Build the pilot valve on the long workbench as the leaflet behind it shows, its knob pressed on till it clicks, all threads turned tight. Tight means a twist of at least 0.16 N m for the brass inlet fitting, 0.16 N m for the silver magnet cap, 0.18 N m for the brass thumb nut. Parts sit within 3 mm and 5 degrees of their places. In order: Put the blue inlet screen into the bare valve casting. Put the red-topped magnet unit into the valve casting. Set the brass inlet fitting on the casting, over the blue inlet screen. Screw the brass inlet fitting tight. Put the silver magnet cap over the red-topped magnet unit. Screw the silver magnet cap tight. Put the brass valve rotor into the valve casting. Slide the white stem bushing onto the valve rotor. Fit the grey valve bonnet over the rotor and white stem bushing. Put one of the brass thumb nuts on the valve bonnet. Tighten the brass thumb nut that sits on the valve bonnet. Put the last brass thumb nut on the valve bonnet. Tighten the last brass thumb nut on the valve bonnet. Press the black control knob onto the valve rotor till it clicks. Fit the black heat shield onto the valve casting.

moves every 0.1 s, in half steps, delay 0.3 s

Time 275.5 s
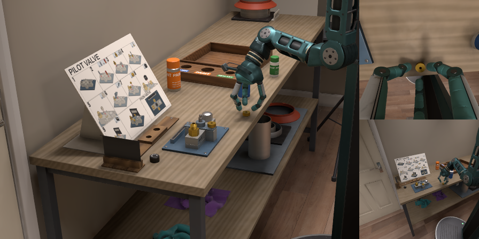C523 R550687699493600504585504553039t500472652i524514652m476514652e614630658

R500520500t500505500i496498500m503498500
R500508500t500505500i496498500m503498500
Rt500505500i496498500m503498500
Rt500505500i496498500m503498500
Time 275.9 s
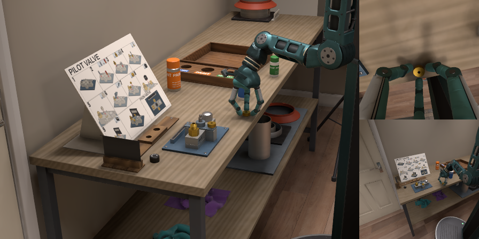C523 R550693700500600500593500537032t500476652i521512652m478513652e613630660

Rt500505500i496498500m504498500
Rt500501500i499500500m501500500
Rt500506497i492496496m507496496
Rt500511494i485492492m514492492
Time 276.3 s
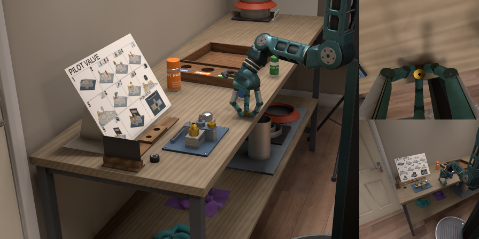C523 R550693700499600500593500537023t500482653i517510653m481511652e613630660

Rt500515492i481489489m518489490
hold
R501498498
R501484498m516491491
R496470499500498500500
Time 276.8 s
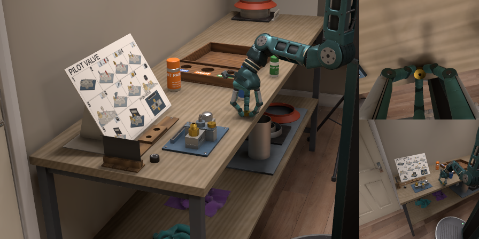C523 R550694700500600500593500537019t500484652i516509652m483510651e613630660

R481460497502490501500
R463460495502482504500
R444470489503472505500
R431482486505466507500
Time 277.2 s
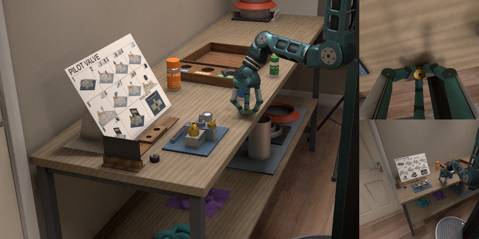C523 R550691700500600500593500537019t500484652i516509652m483510651e613630660

R426490482504462508500
R426490480504462508500
R430488475505462507500
R432488472505462507500
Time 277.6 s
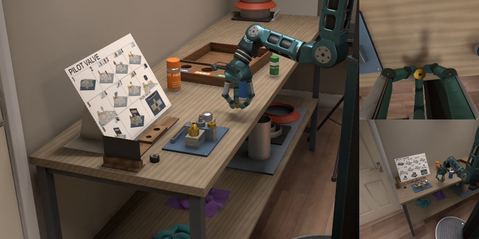C523 R540685698496600502585502553019t500484652i516509652m483510651e608629664

R438488469503462505500
R437488466503462505500
R440488463503462505500
R443488463503462503500
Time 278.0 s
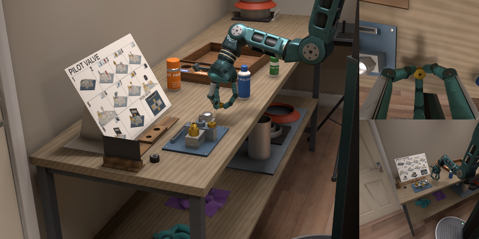C523 R525683694491599504567503574019t500484652i516509652m483510651e598628669

R451488462504462501500
R459488458503460500500
R468488455501460498500
R473486454503462497500
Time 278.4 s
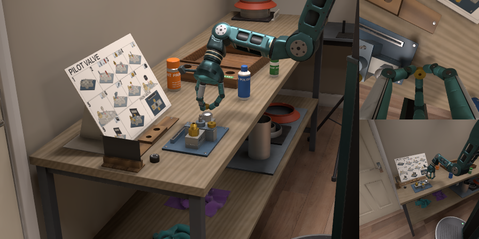C523 R514681687487599504548503588019t500484652i516509652m483510651e588626672

R479486454504462495500
R483488452502462494500i481489489m516492492
R484488453501462493500m516492492
R488486456501462493500m517492492
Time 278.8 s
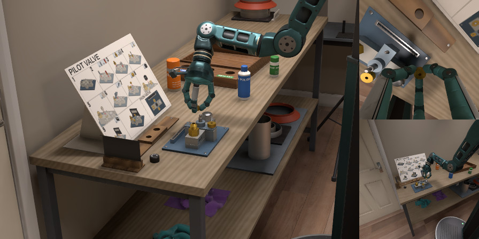C523 R505678677487599502519500598019t500484652i516509652m483510651e579622672

R489486457499462492500m517492492
R492488457501464490500m517492491
R493492458500466487500m517492491
R492500462499468489500m517492491
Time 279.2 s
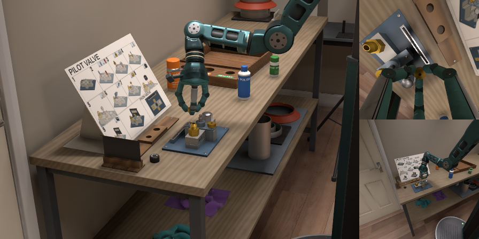C523 R502675668491600501491498600019t500484652i516509652m483510651e570618670

R494512476501478493500m517492491
R498520490m517492491
R501516498m517492491
R502508501m517492491
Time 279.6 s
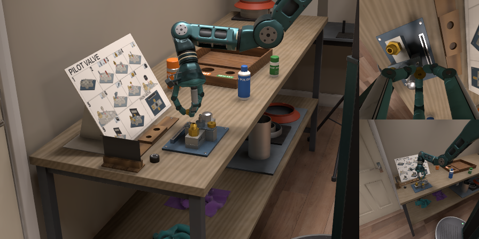C523 R501674659499600500467500594019t500484652i516509652m483510652e561613667

R502504501m517492491
Rt500513494m517492491
R500502500m517492491
Rm517492491
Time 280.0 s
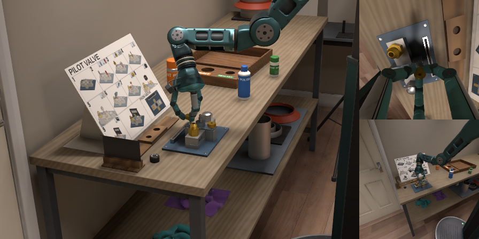C523 R501677658500600500463500593019t500484652i516509652m483510652e559611667

Ri481489488m517492491
Rm517492491
Rm517492491
R501502498m517492491
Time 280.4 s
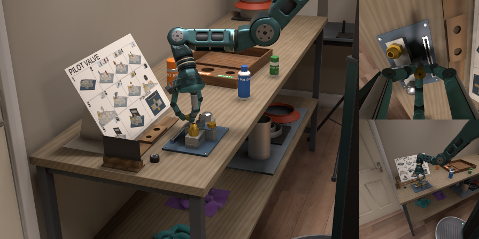C523 R501678658500600500463500593019t500484652i516509652m483510652e559611667

R501506498m517493491
R501510498m517493491
R500512500m517493491
R500512500m517493491
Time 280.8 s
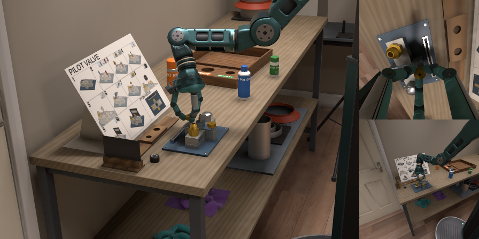C523 R501678658500600500464500593019t500484652i516509652m483510652e559611667

R500514500i482489489m517493491
R502510501500508500500m517493491
R502506501500518500500m517493491
R502506501500534500500m517493491
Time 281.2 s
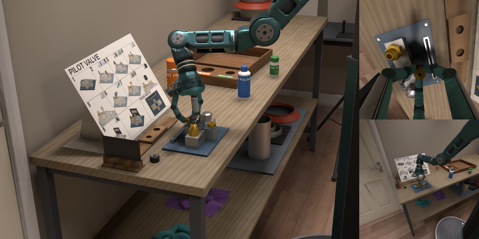C523 R501680658500600500463500593019t500484652i516509652m484510651e559611667

R502506501500546500500m517493491
R502506501500556500500m517493492
R502506501500558500500m517493492
R502506501498558499500m517493492
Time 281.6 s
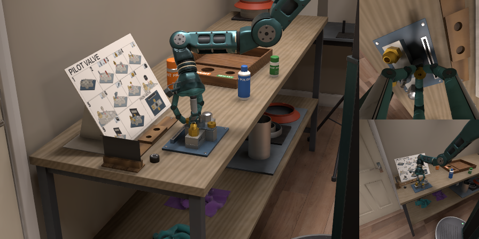C523 R501680658500600500475500597019t500484652i516509652m484509651e561613667

R502506501498552499500m517493491
R502506501500534500500m517493491
Rm517493491
R503506500501504498500t501513493m517493492
